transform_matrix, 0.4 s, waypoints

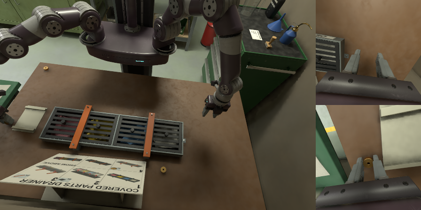R 467 -569 19, 0 -1 -100, 1 100 -1, 27. L 370 443 146, 0 0 -100, 0 100 0, 42. Base. Camera 770 166 812, -53 3 -85, -8 99 8
right matrix: -1.000 0.009 0.002 0.467 0.009 1.000 -0.010 -0.569 -0.002 -0.010 -1.000 0.019; gripper: 0.027
left matrix: -1.000 0.005 -0.001 0.370 0.005 1.000 0.000 0.443 0.001 0.000 -1.000 0.146; gripper: 0.042
base: 0.000 0.000 0.000

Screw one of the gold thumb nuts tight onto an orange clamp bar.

right matrix: -1.000 0.015 0.003 0.467 0.015 1.000 -0.010 -0.569 -0.003 -0.010 -1.000 0.025; gripper: 0.017
base: 0.000 0.001 0.000
